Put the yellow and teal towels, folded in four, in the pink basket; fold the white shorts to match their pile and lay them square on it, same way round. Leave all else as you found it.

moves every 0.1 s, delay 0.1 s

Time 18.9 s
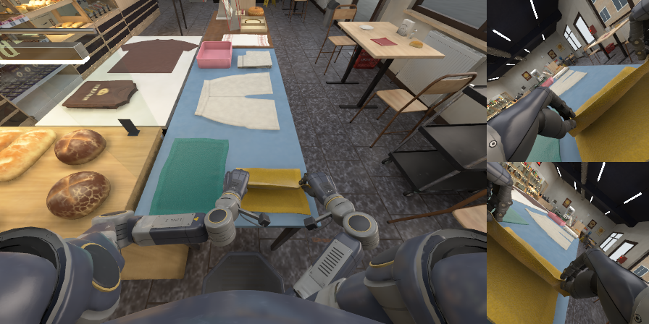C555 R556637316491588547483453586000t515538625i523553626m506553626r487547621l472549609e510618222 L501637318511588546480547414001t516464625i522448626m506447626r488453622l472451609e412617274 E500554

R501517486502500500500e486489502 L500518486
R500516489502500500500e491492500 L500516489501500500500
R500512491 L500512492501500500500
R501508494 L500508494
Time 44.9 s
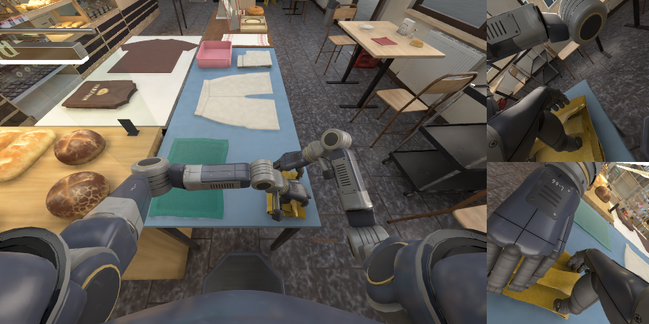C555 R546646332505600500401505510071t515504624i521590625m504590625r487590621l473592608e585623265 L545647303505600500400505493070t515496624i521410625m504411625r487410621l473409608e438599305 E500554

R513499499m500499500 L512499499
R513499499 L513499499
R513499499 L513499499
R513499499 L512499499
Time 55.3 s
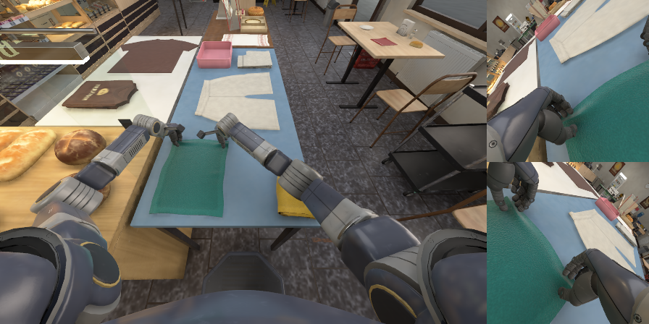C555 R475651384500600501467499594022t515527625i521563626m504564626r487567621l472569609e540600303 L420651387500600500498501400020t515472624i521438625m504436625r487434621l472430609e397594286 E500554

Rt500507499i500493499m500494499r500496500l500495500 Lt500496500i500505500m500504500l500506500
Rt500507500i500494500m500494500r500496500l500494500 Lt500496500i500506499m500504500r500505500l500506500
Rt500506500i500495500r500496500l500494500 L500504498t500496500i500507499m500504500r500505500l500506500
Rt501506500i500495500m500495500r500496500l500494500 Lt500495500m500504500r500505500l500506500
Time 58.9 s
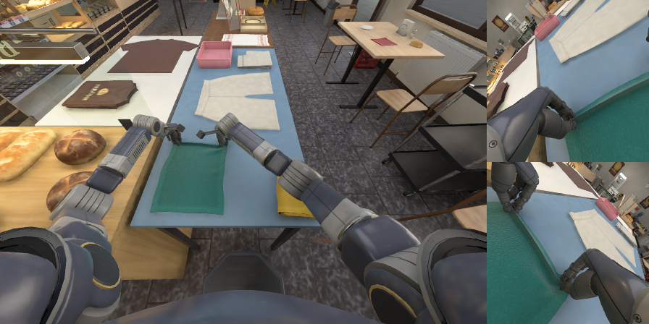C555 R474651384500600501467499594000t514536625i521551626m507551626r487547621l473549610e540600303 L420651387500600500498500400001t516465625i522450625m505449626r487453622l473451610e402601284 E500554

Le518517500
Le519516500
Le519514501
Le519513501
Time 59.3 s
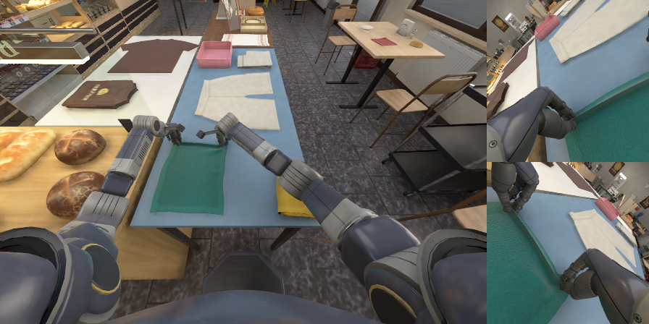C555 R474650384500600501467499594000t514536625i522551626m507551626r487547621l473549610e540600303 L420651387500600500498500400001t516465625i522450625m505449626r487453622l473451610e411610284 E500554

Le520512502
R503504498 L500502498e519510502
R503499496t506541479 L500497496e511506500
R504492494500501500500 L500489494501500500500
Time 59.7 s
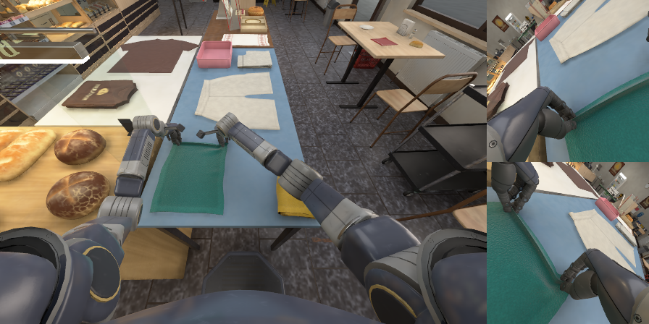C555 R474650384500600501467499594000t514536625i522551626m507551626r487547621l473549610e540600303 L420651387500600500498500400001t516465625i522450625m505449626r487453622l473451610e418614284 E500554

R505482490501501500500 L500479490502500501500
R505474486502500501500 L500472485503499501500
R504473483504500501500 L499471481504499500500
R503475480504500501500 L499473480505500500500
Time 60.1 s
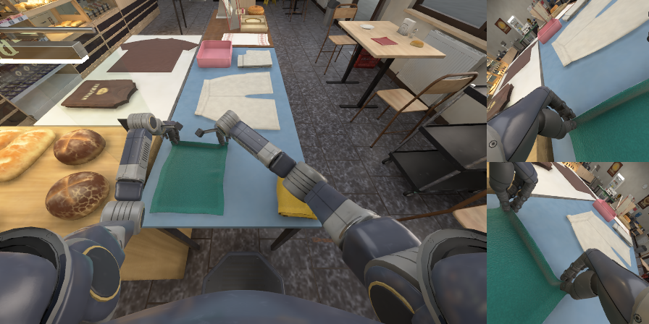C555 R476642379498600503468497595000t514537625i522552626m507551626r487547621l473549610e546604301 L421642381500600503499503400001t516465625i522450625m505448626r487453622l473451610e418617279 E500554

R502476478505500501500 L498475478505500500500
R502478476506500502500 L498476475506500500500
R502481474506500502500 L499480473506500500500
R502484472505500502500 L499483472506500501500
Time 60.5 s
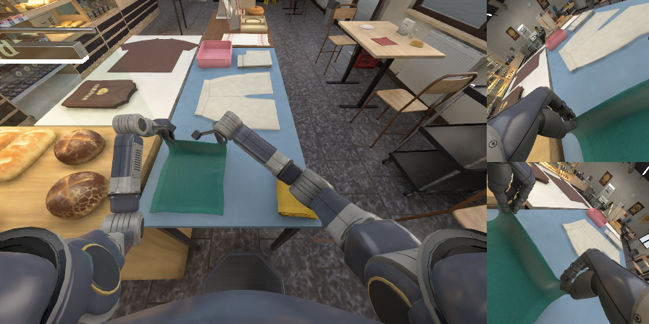C555 R475633371496599511468489594000t514537625i522552626m507551626r487547621l473549610e549608298 L421633373500599511499511401001t516465625i522450626m505448626r487453622l473451610e418621273 E500554

R502487470505500501500e509510490 L498486470506500501500
R502490469505500501500e509511489 L498489469506500500500
R502492468505500502500e507513487 L499491467506500500500
R502493468505500502500 L499492466505500500500
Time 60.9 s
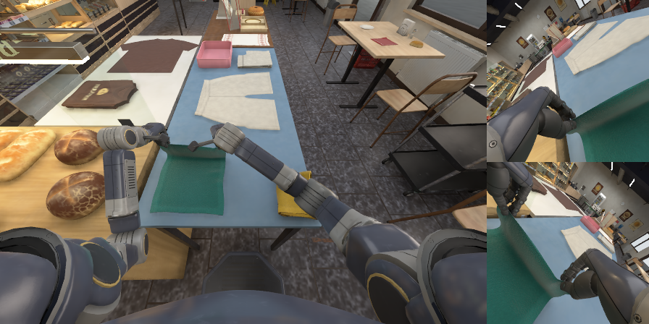C555 R475627358493598519468480593000t514537625i522552626m507552626r487547621l473549610e553613293 L420627361500598520498520402001t516465625i522450626m505448626r487453622l473451610e422627263 E500554

R501496468505500501500 L498495467505499500500
R501500467505500501500 L498499467506499500500
R501503467505500502500 L499502467506500501500
R502505467505500502500 L499504467506500501500
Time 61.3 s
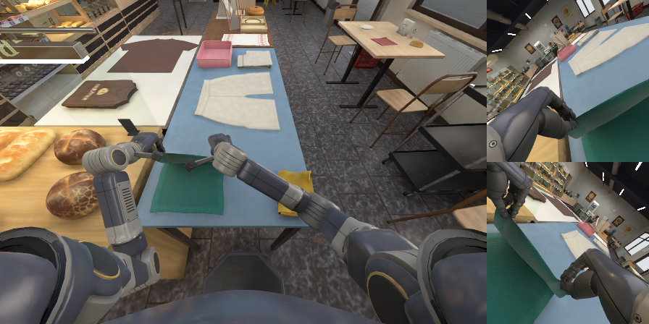C555 R475625343490595528469470590000t514537625i522553626m507552626r487547621l473549610e556622283 L420625346501595530499530405001t516465625i522450626m505448626r487453622l473451610e436633247 E500554

R502508468505500501500 L499507467505500500500
R501510469505499501500 L499509468505500500500
R501512470505499502500e508514468 L498511469506500500500
R501514472506500502500 L498513470506500501500
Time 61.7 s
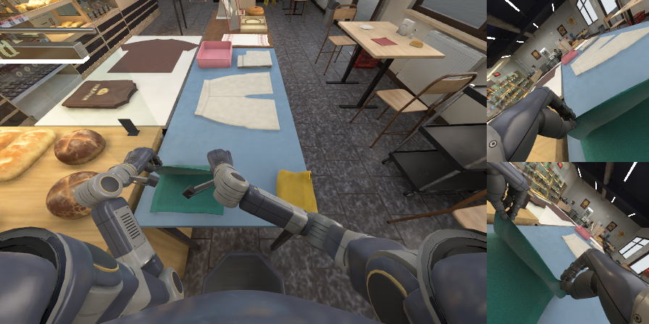C555 R475629330488593535470462588000t514538625i522553626m507552626r487547621l473549610e558629269 L420629333501593538499538407001t516465625i522450626m505448626r487453622l473451610e456634236 E500554

R501517473506500501500 L499516472506500501500
R501519474505500501500 L499519473505500500500e543487491
R500520476504500502500 L498520475504500500500
R500520479503500502500e486503420 L498520478504499501500
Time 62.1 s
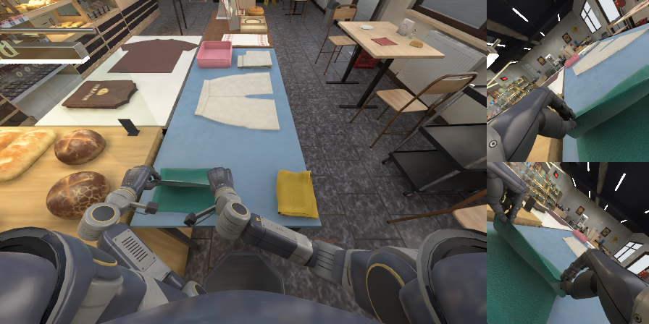C555 R475637318485589543471455584000t514538625i522553626m507552626r487547621l473549610e558634245 L420636321501589545499545411001t516465625i522450626m505448626r487453622l473451610e474629231 E500554

R500520482503500501500e485496428 L498520481503499501500
R500521484e491491447 L499519484502500500500
R501518488502500500500e496492467 L499516488502500500500
R501513492e499495480 L499512492
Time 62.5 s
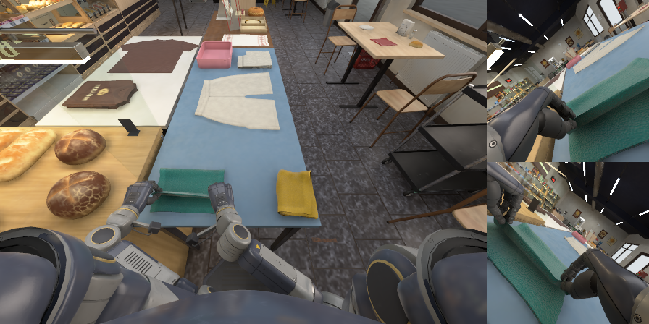C555 R475645312484587546472451583000t514538625i522553626m507552626r487547621l473549610e554632222 L420645314501587549499549413001t516465625i522450626m505448626r487453622l473451610e482625231 E500554

R501508496 L499507495
hold
hold
R499497500498501499500 L498496500498500501500t504460480
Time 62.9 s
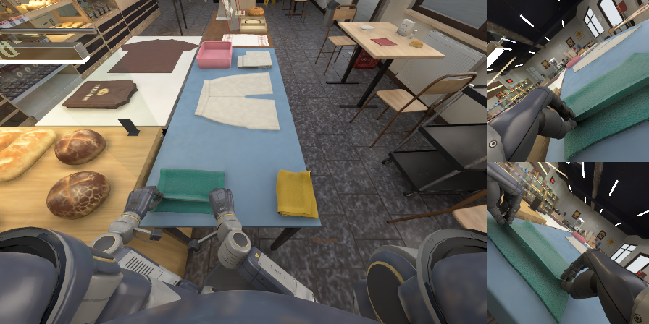C555 R475648310484587547473450582000t514538625i522553626m507552626r487547621l473549610e554631219 L420648313501587550499550413001t516465625i522450626m505448626r487453622l473451610e483625230 E500554

R498493500496503498500t504528487i498485494m498495496r499508502l497506502 L497493500496501501500t503471487i498512494m499504496r499493502l497494502
R498493500495503498500t501498499i500510501m498516501r498525503l496521503 L498493500495501500500t500499498i499487501m499488499r498475503l496480503
R500497500494502498500t500470500i499529500m498535500r498538501l498534501 L499495500494500500500t499526500i500466501m499469501r498462501l500469501
R501499499494500498500t501464500i499534499m498530500r499534499l502530498e496502514 L499496500494500500500t499535500i499465500m500467500r499466499l502470499
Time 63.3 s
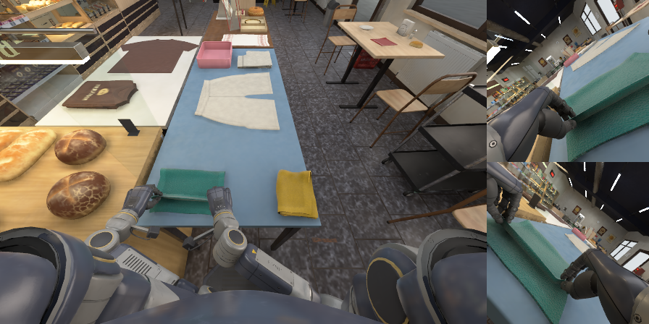C555 R474645310487589543474455586002t514539625i522555627m505556626r486555623l470557612e554633227 L419646312501589545498545411002t516463624i523447626m504444626r486445624l470444612e480626230 E500554

R500498500494499498500t500468499i499528497r502519498l505516498 L500497500494500500500t499532500i498476499r502481497l502480497
R500498500494500498500t500486498i500513498m499509498r502509498l502511497 L501498500494500500500t500514499i499488498m500488498r502491498l502488497
R500499500494500498500t500497499m500505499r502503499l501507498 L501499500494500500500m500496499r502497499l501492498
R499499500494500499500 L500499501494500500500l501496499
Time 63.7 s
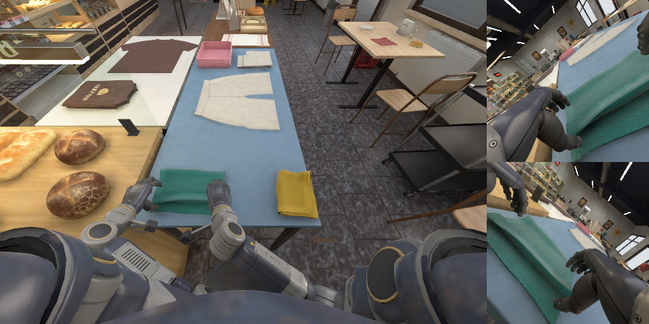C555 R475645310491594533473465590069t515504624i521589625m504587626r487589622l472588610e547633227 L419645313501594535498535406070t515496624i521412626m504411626r487411622l472412609e475628231 E500554

R500498501494500499500 L500498501494500500500t500499500l500498499
R500498502494500498500 L501498501494500501500
R500499501495500498500 L501499501493500501500i500501500
R500500501495500498500 L500499501493500500500
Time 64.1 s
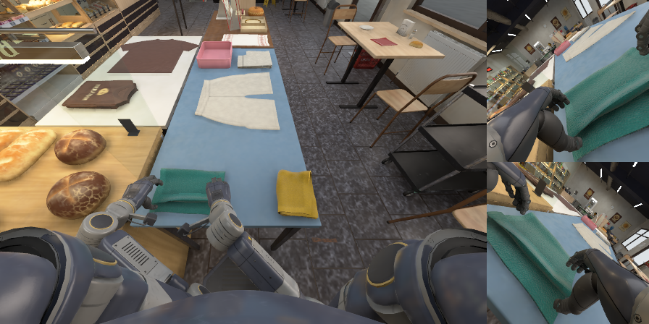C555 R474645310493597525473474593070t515504624i521590625m504589625r488590622l473591609e539631223 L419645313500596527498527404070t515496624i521410625m504410625r487410622l473411609e472630231 E500554

R500500501494500498500 L500499500494500500500
R501500500494500499500 L501500500494500500500
R501500500494500499500 L501500501494500500500
R500501501494500498500 L501501501494500500500
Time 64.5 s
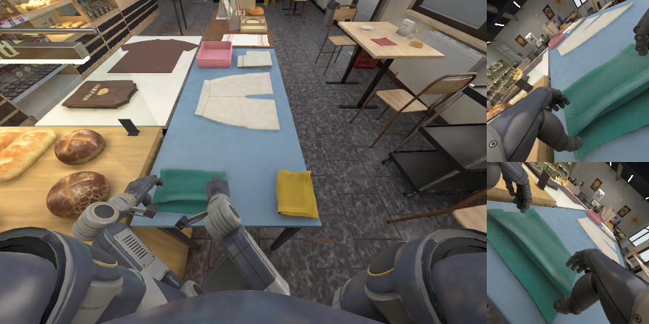C555 R474645310495599516472483594070t515504624i521590625m504589625r488590622l473591608e531628221 L419645313500599517498517401070t515496624i521411625m504410625r487410622l473412609e466632232 E500554

R500501501494500498500 L501502501494500500500
R501502500494500498500 L501502500494500500500
R501503501495500498500 L500502500494500500500
R500503501495500499500 L500502501494500500500
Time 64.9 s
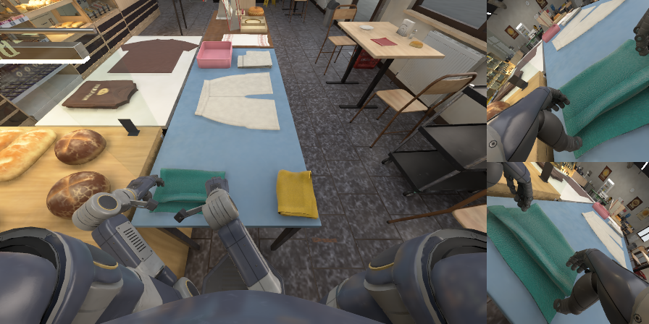C555 R474646311498600507472493596070t515504624i521590625m504589625r488590622l473591608e523625222 L419646313500600507498507400070t515496624i521411625m504410625r487410622l473412609e461633234 E500554

R500503500494500499500 L501503501494500500500
R501504500494500498500 L501503500494500501500
R501503501495500498500 L501503500494500501500
R501501500497500499500
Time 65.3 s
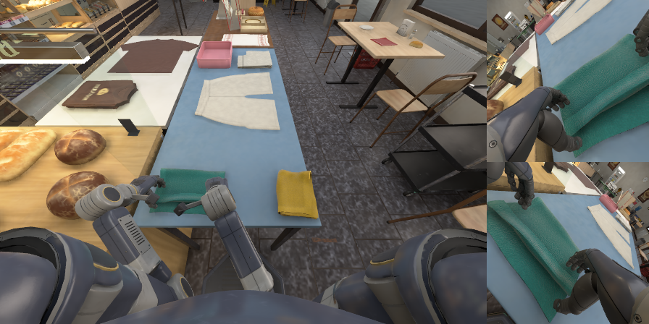C555 R474648311501600497471504596070t515504624i521590625m504589625r488590622l473591608e516622224 L419648314499600497498497400070t515496624i521411625m504410625r487410622l473412609e454634237 E500554

hold
hold
hold
R501500496 L501500497
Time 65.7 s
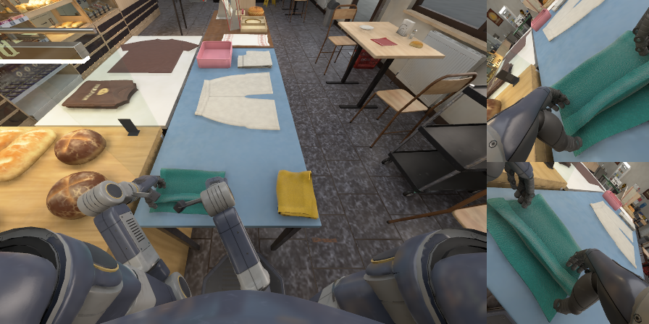C555 R474648311502600495471505596070t515504624i521590625m504589625r488590622l473591608e515622224 L419648314499600495498495400070t515496624i521411625m504410625r487410622l473412609e454634237 E500554

R501500493 L501500494500500499500
R501499490e510505499 L502499490
R501499488500501501500e514508500 L502499487
R501499487e515508500 L502499486
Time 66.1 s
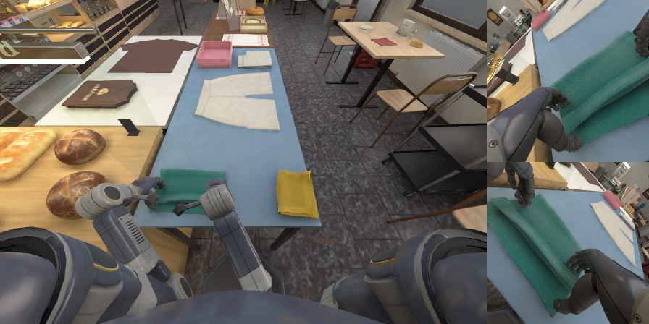C555 R474648308502600495472505596070t515504624i521590625m504589625r488590622l473591608e518623223 L419648311500600495498495400070t515496624i521411625m504410625r487410622l473412609e456634236 E500554

R501498487e513506500 L502499486
R500499486e511504498 L502499487
R501499486 L501499487
R501498487 L501498487
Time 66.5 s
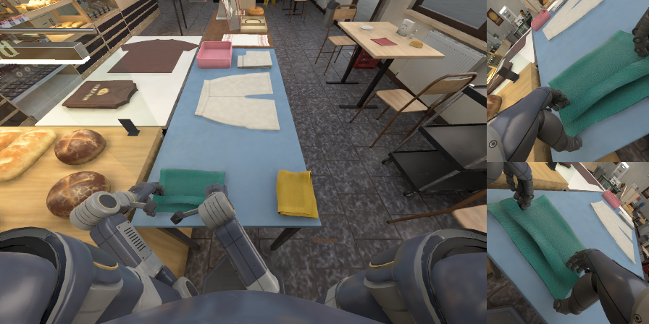C555 R474648303501600495472505596070t515504624i521590625m504589625r488590622l473591608e524626223 L419648306500600495498495400070t515496624i521411625m504410625r487410622l473412609e461633234 E500554

R501498487 L501498486
R501498487 L500498487
R501498487 L501498487
R500498488 L501498488
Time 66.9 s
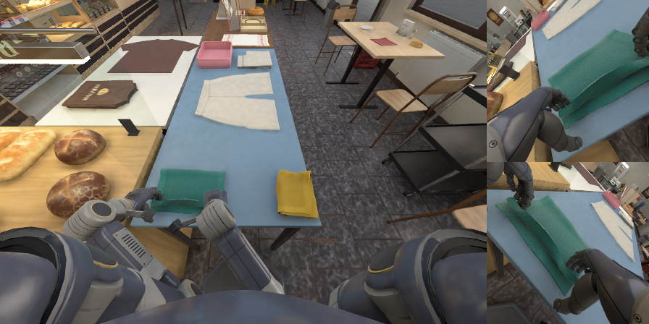C555 R474647297501600495472505596070t515504624i521590625m504589625r488590622l473591608e528627220 L419647300500600495498495400070t515496624i521411625m504410625r487410622l473412609e466632232 E500554

R500498490 L500498490
R501498492 L500498492
R501499494 L501498494
Re499498496 L501499497
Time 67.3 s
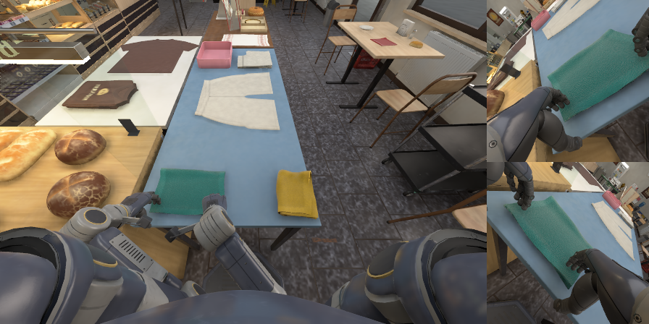C555 R474647293501600495472505596070t515504624i521590625m504589625r488590622l473591608e530627219 L419647296500600495498495400070t515496624i521411625m504410625r487410622l473412609e468631232 E500554

hold
hold
hold
hold
R500500499
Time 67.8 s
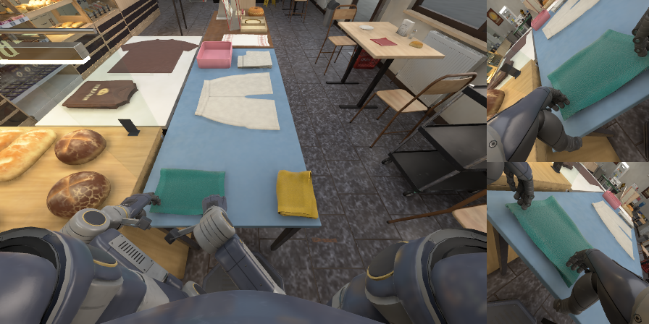C555 R474647293501600495472505596070t515504624i521590625m504589625r488590622l473591608e530627218 L419647295500600495498495400070t515496624i521411625m504410625r487410622l473412609e468631232 E500554

L500500500
hold
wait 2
R500496500501499500500t500510500i500491500m500492500r500492500l500492501 L500496499501503500500t500492500i500509500m500508500r500508500l499506500
R500493501502498500500t500514500i500487500m500488500r500488500l500488501 L500491499501507500500t500488500i500512500m500512500r500512500l499509500
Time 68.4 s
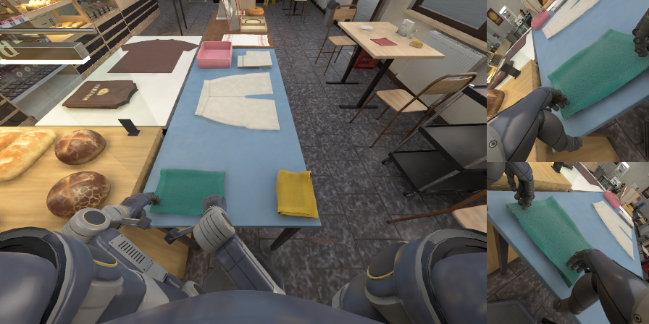C555 R474646293501600495472505596067t515506624i521588625m504588625r488588622l473589609e529627218 L419646295500600495496495400067t515494624i521413625m504412625r488412622l473412610e467631232 E500554

R501491501502497501500t500513500i500488500m500488500r500488500l500488500 L499487499502510500500t500489500i500512500m500512500r500512500
R501489502502497501500t500503500i500499500m500499500r500494500l500496499 L499485499503513500500t500491500i500505500m500505500r500505500l500502499
R501488503503496501500t501514498i500493499m500497499r500496500l500497500 L499485499503515500500t500497500i500504500m500505500r500504500l500503500
R501489503502496501500t500499500i500499500m500499500 L499488500502515499500t500497500m500503500
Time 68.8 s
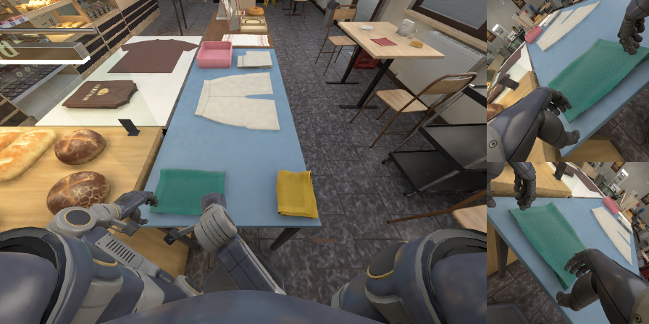C555 R474642294500600498468502595047t515517624i521579625m504579625r488577622l473578609e529627218 L418641296500600499480499402045t515483625i521423625m504423625r488423622l472420609e462633235 E500554

R501491504501497500500t501512498i500492499m500494499e497501505 L500493500501515499500i500503500m500502500
R501493504501497500500t500496501i500500501m500498501e498502507 L500496501500515500500t501490498i500506499m500503499
R501495503501497500500t500507499i500496500m500499500e498501505 L501497501500512500500t500499500i499500500m500501500
R501496502500498500500t499495501i500502500m500500501 L501498502500509500500i500499500
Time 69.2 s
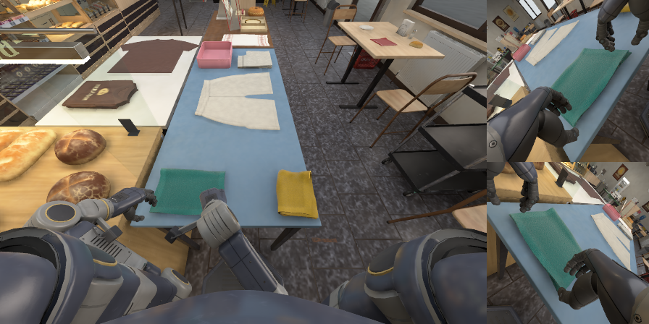C555 R474639296500600500462500593036t515523624i521573625m504575625r488575622l473577610e528627221 L418638296500600500457500410034t516476624i521429625m504427625r488425622l472423610e451634240 E500554

R501497501500498501500i500501500m500499500 L501499502500508500500e488500500
R501497501500498501500 L501498502501509500500m500499500e485500496
R501497502500498500500 L501499502500510500500e479499492
R501496503500498500500 L501500502500511500500
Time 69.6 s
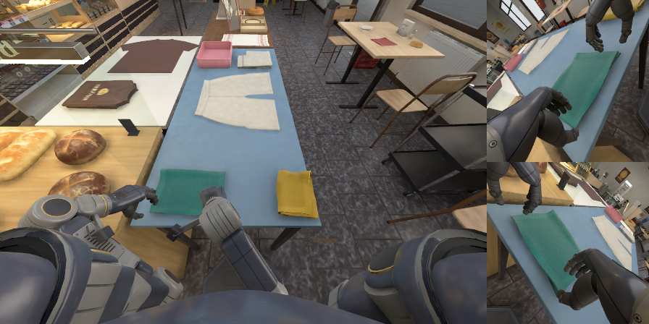C555 R474638297500600500460500592039t515520624i521574625m504574625r488575622l473577610e527627221 L418638297500600500446500416039t515480624i521426625m504426625r488425622l472423610e446634240 E500554

R501496503500498500500 L501499503500513500500e477498494
R501496504500497500500 L502498505500514500500
R501496504500497500500 L502499505500515500500e473495496
R501496504500497500500 L502499505500515500500e474494497
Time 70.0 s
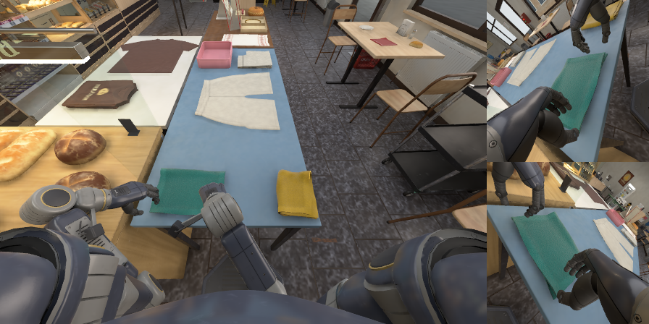C555 R474636299500600500456500590039t515520624i521574625m504574625r488575622l473577610e524626222 L418637299500600500431500428039t515480624i521426625m504425625r488425622l472423610e436633238 E500554

R501497504500497500500 L501499505500515500500e476494500
R501497505500497500500 L502499505501515500500e477494501
R501496505501496500500 L502500504501515500500e478493501
R501496505501496500500 L502501503500515500500e478492501
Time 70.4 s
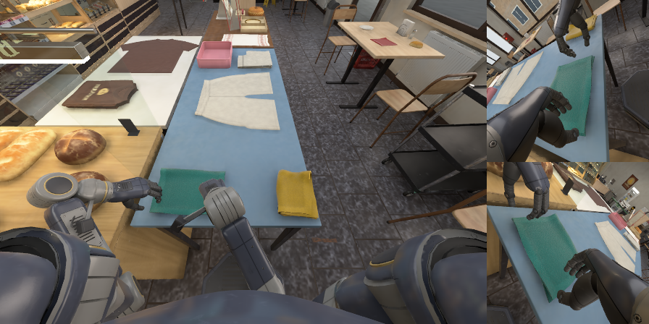C555 R474634301500600500452500588039t515520624i521574625m504574625r488575622l473577610e521625223 L419637302500600500416500446039t515480624i521426625m504425625r488425622l472423610e425630237 E500554

R501496505500496501500 L503502503500515500500
R501497506500496501500 L504504503500515500500
R501497506500496500500 L505506503500515500500e484492502
R501497506500496500500 L505507503500515500500e481490499
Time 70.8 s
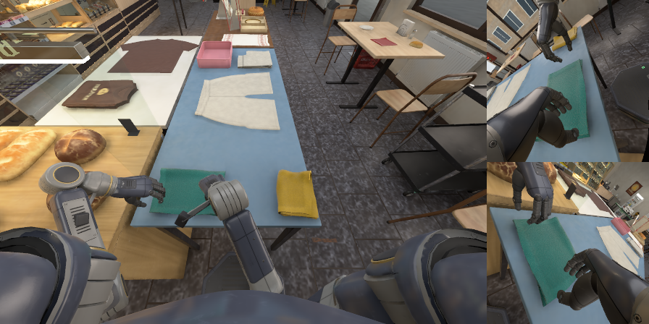C555 R474633304500600500445500584039t515520624i521574625m504574625r488575622l473577610e518624226 L420640304500600500404500471039t515480624i521426625m504425625r488425622l472423610e414626238 E500554

R500497506500496500500 L504508502500513500500e481490499
R500497505500496500500 L505507501500512500500e483490499
R500498503500497500500 L504505501501510500500e486491499
R501499502501498500500 L503504501501507499500e489493499
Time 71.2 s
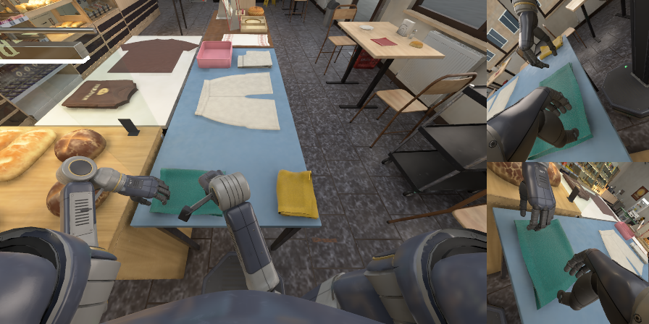C555 R474632307500600500441500581039t515520624i521574625m504574625r488575622l473577610e515623228 L422643305500600500401500489039t515480624i521426625m504425625r488425622l472423610e407622238 E500554

R501499501 Le494496500
R501499500500499500500 L501500499500501500500
hold
L501499499
